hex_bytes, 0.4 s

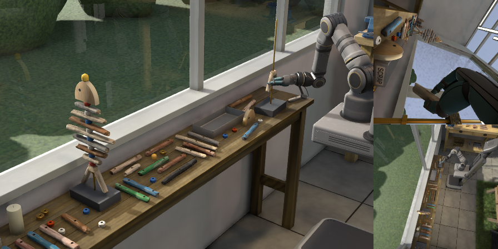R 378 809 2183, -89 28 36, -45 -47 -76, 5, tips 14 26 104, 14 50 105, 6 38 52. Base. Camera 957, 0 42 91, 100 0 0

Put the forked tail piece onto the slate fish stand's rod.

9DF6F18A7808813803FFF7F4801807800800800800800800800800800
